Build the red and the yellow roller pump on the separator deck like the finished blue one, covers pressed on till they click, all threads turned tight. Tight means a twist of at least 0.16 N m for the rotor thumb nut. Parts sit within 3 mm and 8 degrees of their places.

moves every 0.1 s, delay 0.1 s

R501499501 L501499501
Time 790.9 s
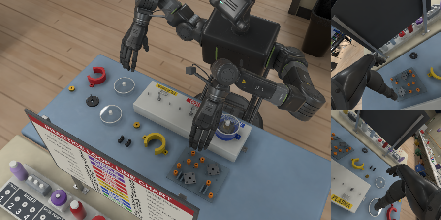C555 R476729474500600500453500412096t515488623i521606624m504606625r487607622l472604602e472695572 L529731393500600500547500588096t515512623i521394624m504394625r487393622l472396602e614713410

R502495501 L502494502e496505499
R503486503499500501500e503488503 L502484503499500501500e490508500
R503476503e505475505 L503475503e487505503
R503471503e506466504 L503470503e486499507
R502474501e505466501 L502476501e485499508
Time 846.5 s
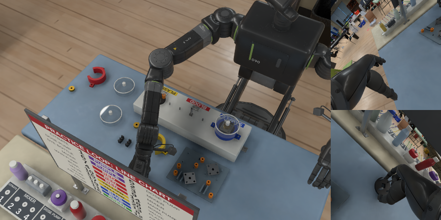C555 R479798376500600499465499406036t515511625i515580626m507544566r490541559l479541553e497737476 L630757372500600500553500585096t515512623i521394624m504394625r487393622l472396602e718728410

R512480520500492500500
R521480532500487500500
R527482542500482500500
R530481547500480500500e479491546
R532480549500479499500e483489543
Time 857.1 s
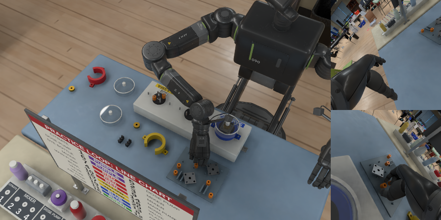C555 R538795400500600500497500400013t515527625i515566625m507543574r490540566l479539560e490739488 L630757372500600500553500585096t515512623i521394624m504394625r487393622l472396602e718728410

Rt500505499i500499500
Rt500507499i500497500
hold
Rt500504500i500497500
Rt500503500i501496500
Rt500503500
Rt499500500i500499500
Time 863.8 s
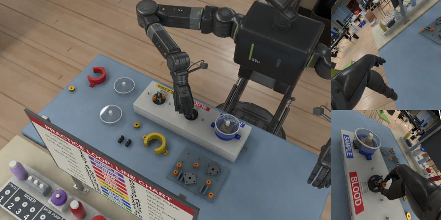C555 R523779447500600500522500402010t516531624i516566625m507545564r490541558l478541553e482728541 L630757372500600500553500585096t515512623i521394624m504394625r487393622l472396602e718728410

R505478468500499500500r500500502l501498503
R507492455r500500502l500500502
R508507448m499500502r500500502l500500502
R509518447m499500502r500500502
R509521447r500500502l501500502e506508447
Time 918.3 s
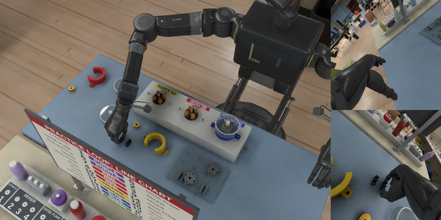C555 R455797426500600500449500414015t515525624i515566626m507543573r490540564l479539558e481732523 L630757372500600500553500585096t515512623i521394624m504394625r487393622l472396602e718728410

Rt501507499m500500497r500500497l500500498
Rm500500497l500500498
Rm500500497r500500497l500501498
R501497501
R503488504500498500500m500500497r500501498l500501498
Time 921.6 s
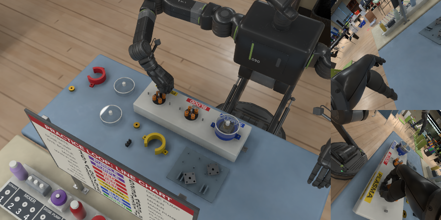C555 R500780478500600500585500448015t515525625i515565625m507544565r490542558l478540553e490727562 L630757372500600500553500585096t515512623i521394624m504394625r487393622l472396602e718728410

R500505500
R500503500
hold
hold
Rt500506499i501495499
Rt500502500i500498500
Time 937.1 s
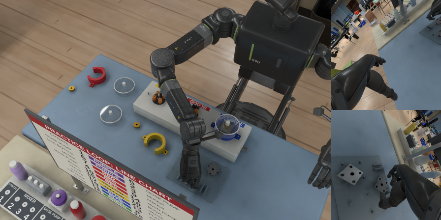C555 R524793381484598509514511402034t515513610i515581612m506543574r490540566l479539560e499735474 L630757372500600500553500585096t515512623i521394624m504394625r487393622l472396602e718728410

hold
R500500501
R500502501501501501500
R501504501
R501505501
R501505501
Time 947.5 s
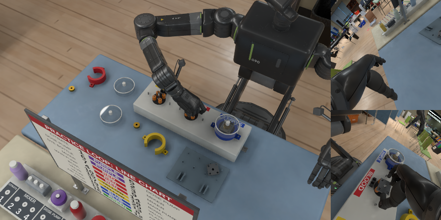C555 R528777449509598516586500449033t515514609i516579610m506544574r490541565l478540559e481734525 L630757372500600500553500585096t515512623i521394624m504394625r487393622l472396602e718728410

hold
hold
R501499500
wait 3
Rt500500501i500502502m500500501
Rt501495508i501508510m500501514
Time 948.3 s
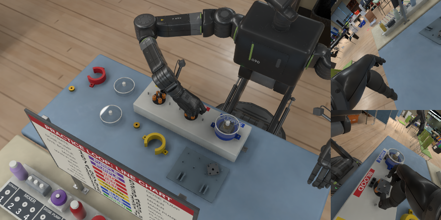C555 R529777449509598516586500449033t515514609i516579610m506544574r490540566l479539560e481734524 L630757372500600500553500585096t515512623i521394624m504394625r487393622l472396602e718728410

Rt502487513i502518514m499515536
Rt501479512i505521511m499547547
Rt499480506i506514505m501559535
Rt501487502i506505502m502543514
Rt499495500i504503500m501532504
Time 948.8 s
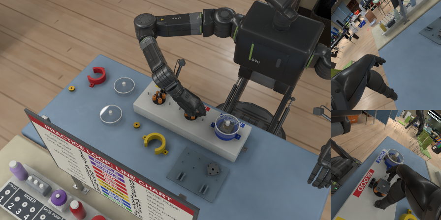C555 R528776449509598516586500449091t516491623i521604625m506589625r490540566l479539560e481734525 L630757372500600500553500585096t515512623i521394624m504394625r487393622l472396602e718728410

Rt499499500m500511500
Rt498502500i501500500m500501500
R496493501499500500500t499507501i500493501m500490500
R489485500499500501500t500511501i500487501m500488500
R476480499498500501500t500515501i500487500m500488500
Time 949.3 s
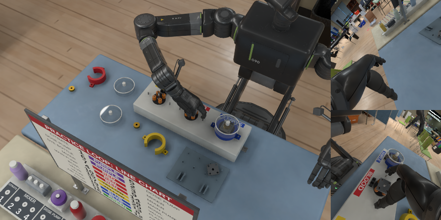C555 R527776448509598515586500449092t515493624i524600626m506599625r490540566l479539560e481734525 L630757372500600500553500585096t515512623i521394624m504394625r487393622l472396602e718728410

R463481499497500502500t500513500i500490499m500488500
R452489498496501502500t500511500i500489500m500488500
R445502497496501503500t500512500i500487500m500488500
R442512497496500503500t500513500i500487500m500488500e500501503
R441515497495500503500t500511500i500493500m500493500e500501500
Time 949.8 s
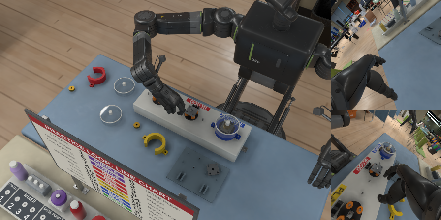C555 R505771447506599509585500448053t515512625i524580625m506580625r490540566l479539560e481732528 L630757372500600500553500585096t515512623i521394624m504394625r487393622l472396602e718728410

R443518497495500503500t500502500i500495500m500495500e500503496
R445524498496501503500t500502500i500497500m500497500
R452530498496500503500i500498500m500498500
R461533497497500503500t500507499i499497500m500497499r500501498l500501498
R472531498498500502500t500501500i500499500m500499500r500501500l500501500
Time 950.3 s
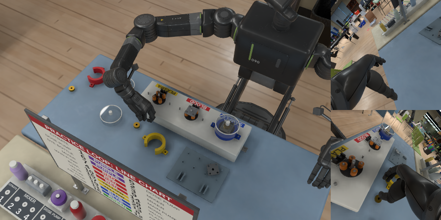C555 R477784445502600502585499448038t515520625i524573625m506573625r490540566l479539560e481735525 L630757372500600500553500585096t515512623i521394624m504394625r487393622l472396602e718728410

R483525499498500502500t500505499i500497499m500497499r500500499l500500499
R491514500t500498500i500501500m500501500r500500501l500499501
R497505500t500499500
Rr500500501
R501499501
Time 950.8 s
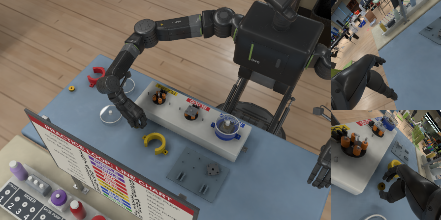C555 R470793444500600500585500448035t515522624i523572625m506572625r490540566l478539559e481739522 L630757372500600500553500585096t515512623i521394624m504394625r487393622l472396602e718728410

R501499501
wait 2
R501504500
R502509500
R502511500
R501509501
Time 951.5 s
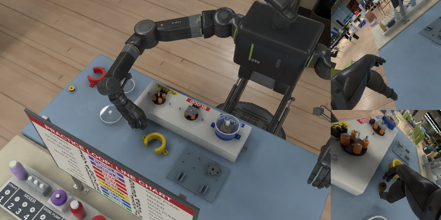C555 R471796444500600500585500448036t515522624i523572625m506572625r490540566l478539560e482740522 L630757372500600500553500585096t515512623i521394624m504394625r487393622l472396602e718728410

R500505501
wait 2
R501499500t500502500i500498500m500498500
Rt500504500i500495500m500496500
hold
Rt500504500i500495500m500496501
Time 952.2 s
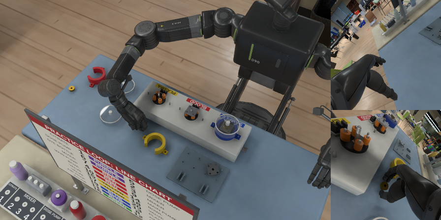C555 R471798444500600500585500448032t515523624i523570625m506571625r490540566l478539560e482741521 L630757372500600500553500585096t515512623i521394624m504394625r487393622l472396602e718728410

Rt500504500i500495500m500496501
Ri500495500m500496500
Rt500504500i500495500m500495500
Rt500499500i501500500m500495500
Rt500502500i500498500m500499500
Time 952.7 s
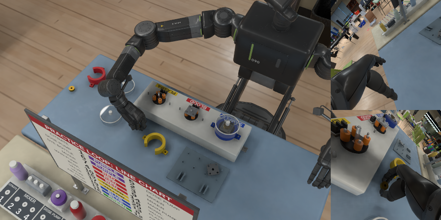C555 R471798444500600500585500448023t515527625i524564626m506565626r490540566l478539560e482741521 L630757372500600500553500585096t515512623i521394624m504394625r487393622l472396602e718728410

Rt500508498i499496498m500498498r500500499l500501499
Rt501512497i499495498m500498498r500500497l501500497
Rt501509498i499497499l501501497
Rt501509498i499496499m500497499r500500497
Ri499495499m500496499r500500497l501501498
Rl500500498
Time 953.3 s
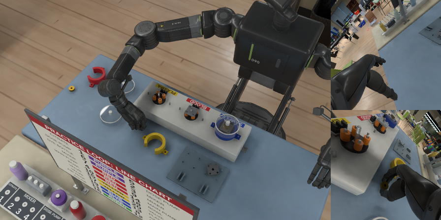C555 R471798444500600500585500448021t515528624i524564625m506564625r490540563l479540557e482741521 L630757372500600500553500585096t515512623i521394624m504394625r487393622l472396602e718728410

Rt501509498r500500497l500500498
Rr500500497l500500498
Rt501510498l500501498
R502493501m500496498r500501497l500501498
R504482501500499500500i499494498l500501498
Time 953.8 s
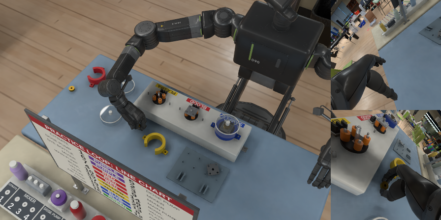C555 R471798444500600500585500448021t515528624i524563625m506564625r490540559l479540553e482741521 L630757372500600500553500585096t515512623i521394624m504394625r487393622l472396602e718728410

R511469501500496500500t501510497m500495498e498486503
R523460502500491500500r499501499l500501499
R536458504500485500500t501511497
R546462504500481500500t501512497r500502499
R553468505501478500500
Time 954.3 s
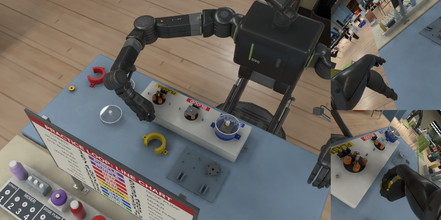C555 R482781445500600499592500462021t515528624i524563625m506564625r490542556l478542551e481735524 L630757372500600500553500585096t515512623i521394624m504394625r487393622l472396602e718728410

R558475505501476500500
R561480505500475499500e500495487
R562482505500475499500e501496481
R559485505500475499500e501496479
R554489505500477499500
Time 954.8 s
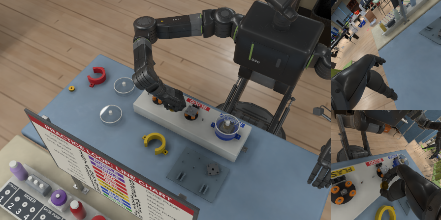C555 R512770447499600500600501504021t515528624i524563625m506564625r490543556l478542551e481732519 L630757372500600500553500585096t515512623i521394624m504394625r487393622l472396602e718728410

R543497504501482499500
R530505503500488499500
R516509502500494499500
R506505502
R501501501
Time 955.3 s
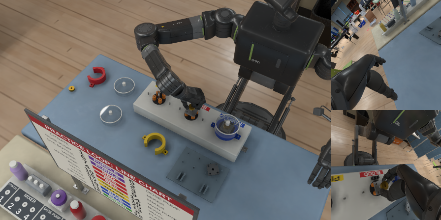C555 R528771448500600500596500527021t515528624i524563625m506564625r490543556l478542551e482733510 L630757372500600500553500585096t515512623i521394624m504394625r487393622l472396602e718728410

R500499501500500500500
hold
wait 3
R500500501
R500502502
R500504503
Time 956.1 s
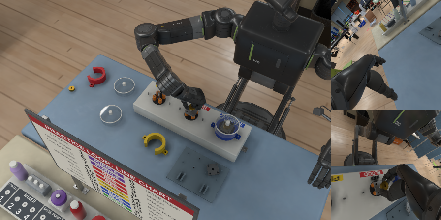C555 R528771448500600500596500527021t515528624i524563625m506564625r490543556l478542551e482734509 L630757372500600500553500585096t515512623i521394624m504394625r487393622l472396602e718728410

R500505503
R500504502
R500504501
R500503501
hold
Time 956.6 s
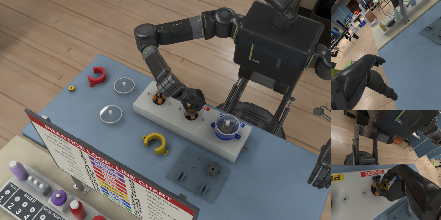C555 R528774449500600500596500527021t515528624i524563625m506564625r490543556l478542551e482735510 L630757372500600500553500585096t515512623i521394624m504394625r487393622l472396602e718728410

R500499501
hold
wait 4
R500499501500506500500
R500499500500515500500t501516495i499492498m500493497
R500499500500529500500t501517495
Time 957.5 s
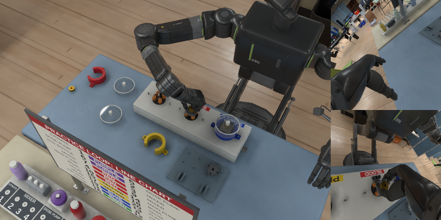C555 R528774449500600500598500522020t515528624i524563625m506564625r490543556l478542551e482735511 L630757372500600500553500585096t515512623i521394624m504394625r487393622l472396602e718728410

R501499501499541500500t501518495i499491498m499492497
R500500501499547500500
R500500501499548500500e500491542
R500499500500548500500
R500499500500547500500
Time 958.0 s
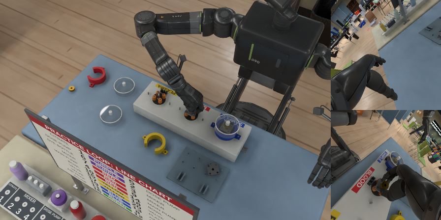C555 R528774449499600500587500450019t514529624i524563626m505564625r490543556l478542551e481733529 L630757372500600500553500585096t515512623i521394624m504394625r487393622l472396602e718728410

R500500501499548499500
R500500501499547500500
R500500501500546500500
R500500500500544500500
R500500500500531500500t503516495i498490497
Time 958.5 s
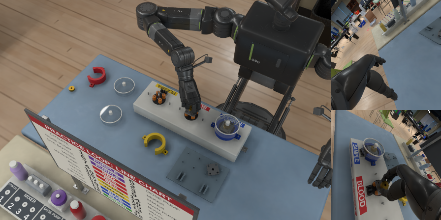C555 R529774449500600500521500402019t514530624i525563626m505564625r490543556l478542551e482731540 L630757372500600500553500585096t515512623i521394624m504394625r487393622l472396602e718728410

R499499500500515500500
hold
R499500501500500500500
hold
hold
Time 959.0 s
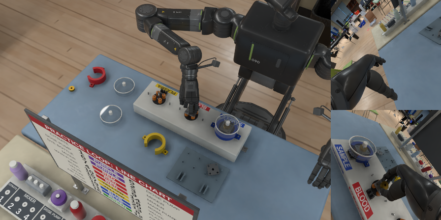C555 R529774449500600500501500400019t515529624i525563626m505564625r490543556l478542551e482731537 L630757372500600500553500585096t515512623i521394624m504394625r487393622l472396602e718728410

Rt501510497i499494498m500495498
R498500501t500502500i500499500m500499500
R495500501500498500500t500499500i500501500m500501500
R491500500500497500500t500499500i500501500m500502500
R486500494500496500500t500498500i499501500m500503500
R485499489500495500500t500497500i499501500m500503500
R502499487500495500500t500496500i500504500m500503500r500499501l500500501e497498487
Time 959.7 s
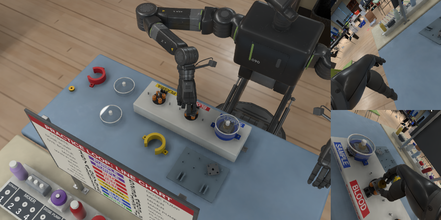C555 R525774448500600500505500400023t515527624i525566626m505566625r490543556l478542551e482731539 L630757372500600500553500585096t515512623i521394624m504394625r487393622l472396602e718728410

R521499491500496500500t500497500i500504499m500503500r500498504l501498503
R532499501500496500500m501502500l500499503
R533499513500495500500
R522498521499495499500t513509500r500500502l500500502
R504498524499496500500t507508499r500499503
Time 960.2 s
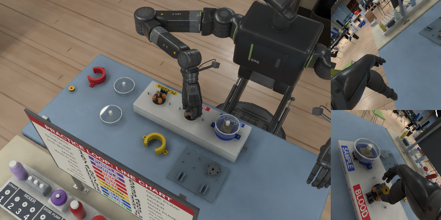C555 R533774446500600500514500401037t511518625i524570625m506569625r490541560l478541554e481731532 L629757372500600500553500585096t515512623i521394624m504394625r487393622l472396602e717728410

R485500520500496500500t501502500i499500500r500498503
R473500512500495500500r500499503l500500502
R467500498500496500500
R467501487501497500500m498490498r500500502
R478501480501497500500m498487497r500501502l501499502
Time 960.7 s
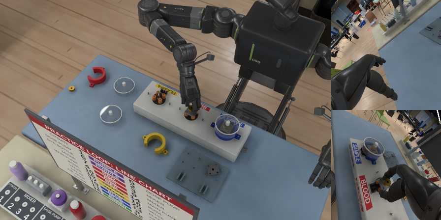C555 R528774452500600499523499403038t516524624i526575626m507580627r490540564l478540557e483730545 L631757372500600500553500585096t515512623i521394624m504394625r487393622l472396602e718728410

R496501478501496500500i498491499m499496499l501499502
R517499483500495500500i500497500m500500501
R529498492499496501500i500499500e496500478
R531499507499496501500i500501500l500500501
R529499518500495500500m500501500
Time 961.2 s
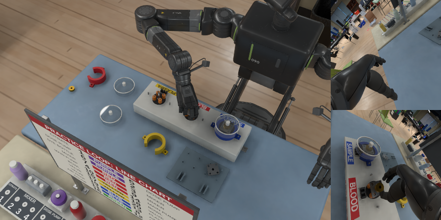C555 R527774444500600500529500404034t510520624i524569625m506569626r490540566l479539559e481731535 L629757372500600500553500585096t515512623i521394624m504394625r487393622l472396602e717728410

R518499525500495499500t512510500
R500499524500496500500t506508499
R481500517500496500500t501502500
R471499506500496499500t499499500
R468499491500496500500
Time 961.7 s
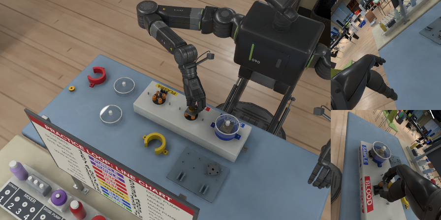C555 R532774453500600500538500407031t517525624i524570625m507572626r490541566l479539560e483730543 L630757372500600500553500585096t515512623i521394624m504394625r487393622l472396602e718728410

R470501480501496500500m498489497
R482501476501497501500m499487497
R501501478500496500500i498492499m500496499
R520499487499496500500m500500501
R530499498500496500500i500499500e497499484
